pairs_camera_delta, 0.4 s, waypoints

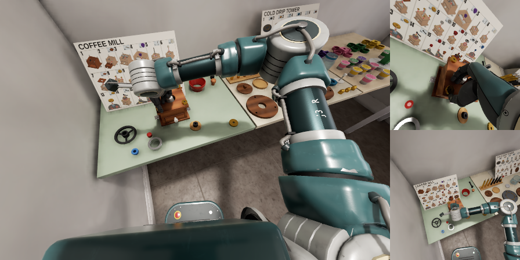R -143 -103 540, 0 55 84, -7 -83 55, 32, tips 10 21 124, 24 69 125, 6 68 125, -10 40 66, -21 39 59. Base. Camera 517, 0 -54 -84

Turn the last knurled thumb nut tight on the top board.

position x=-1 y=+10 z=-6 rotation rx=+0.3 ry=+0.0 rz=+0.2 grip=-4 thumb thumb_x=+6 thumb_y=+5 thumb_z=+0 index index_x=+0 index_y=-1 index_z=+0 middle middle_x=+0 middle_y=+0 middle_z=-1 ring ring_x=+0 ring_y=+0 ring_z=+0 little little_x=+0 little_y=+0 little_z=+0 | base forward=+0 left=+0 turn_left=+0.1
